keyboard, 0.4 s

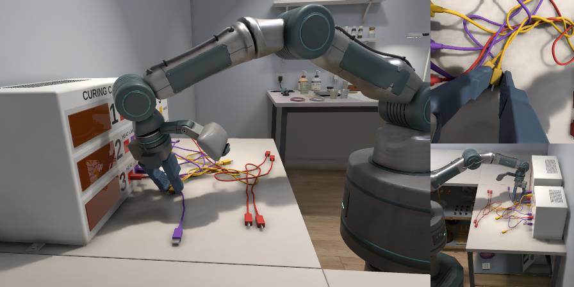R -103 293 602, 22 92 32, 93 -11 -34, 19. Base. Camera 314, -1 30 96, 100 3 0

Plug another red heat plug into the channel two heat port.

> d1 f3 w4
